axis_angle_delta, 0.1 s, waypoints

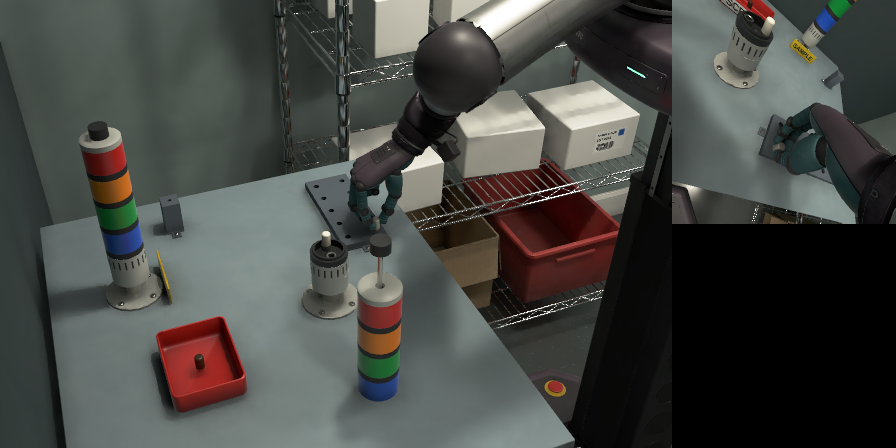R 369 -199 38, -1 0 -100, 99 -13 -1, 4, tips 15 36 124, 24 56 125, 6 54 125, -9 40 62, -21 39 56. Base. Camera 803 772 833, -28 -75 -60, -93 36 -2

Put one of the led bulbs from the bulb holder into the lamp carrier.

position: 0.1 0.0 2.1; rotation: 0.00 0.03 1.00 0.6; gripper: 0.0; thumb: 0.1 0.8 -0.2; index: -0.1 -0.4 -0.1; middle: 0.1 -0.3 -0.1; ring: 0.0 0.0 -0.3; little: 0.0 0.0 -0.2
base: 0.1 0.0 0.0
